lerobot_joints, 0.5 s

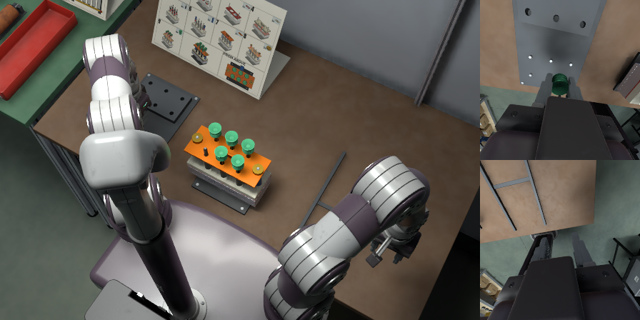R joints 23 7 40 116 -1 18 -22, 310 -295 245, -1 0 -100, 0 -100 0, 46. L joints 44 46 34 76 0 23 -43, 365 478 120, 1 1 -100, 0 -100 -1, 30. Torso joints 914. Base. Camera -228 -276 1573, 38 26 -89, 52 -85 -3
{"right_j1.pos": 23.0, "right_j2.pos": 7.0, "right_j3.pos": 40.3, "right_j4.pos": 115.5, "right_j5.pos": -1.3, "right_j6.pos": 17.8, "right_j7.pos": -22.0, "right_grip.pos": 49, "left_j1.pos": 43.5, "left_j2.pos": 46.3, "left_j3.pos": 34.4, "left_j4.pos": 75.9, "left_j5.pos": -0.3, "left_j6.pos": 22.8, "left_j7.pos": -43.0, "left_grip.pos": 32, "t1.pos": 913.9, "forward.pos": 0.0, "left.pos": 0.0, "turn_left.pos": 0.0}

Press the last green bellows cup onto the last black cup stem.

{"right_j1.pos": 23.0, "right_j2.pos": 7.0, "right_j3.pos": 40.3, "right_j4.pos": 115.5, "right_j5.pos": -1.1, "right_j6.pos": 17.8, "right_j7.pos": -22.2, "right_grip.pos": 49, "left_j1.pos": 31.0, "left_j2.pos": 25.8, "left_j3.pos": 39.8, "left_j4.pos": 95.6, "left_j5.pos": 0.5, "left_j6.pos": 18.8, "left_j7.pos": -31.3, "left_grip.pos": 0, "t1.pos": 913.9, "forward.pos": 0.0, "left.pos": 0.0, "turn_left.pos": 0.0}
